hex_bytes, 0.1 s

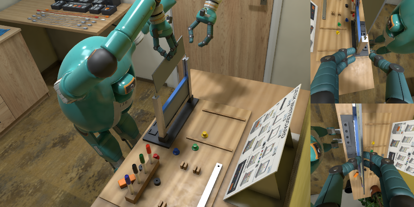R -34 605 981, 14 99 -6, 87 -16 -47, 0, tips 0 -8 145, 12 7 146, -12 7 146. L 94 657 1153, -47 77 -42, -80 -16 58, 32, tips 0 25 145, 12 -24 146, -12 -24 146. Base. Camera 980, -9 65 75, 99 14 0

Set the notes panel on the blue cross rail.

8087CB80173B7D2813FF7800800800800800800800800800800800800800800800BF6800800800800800800800800800800800800
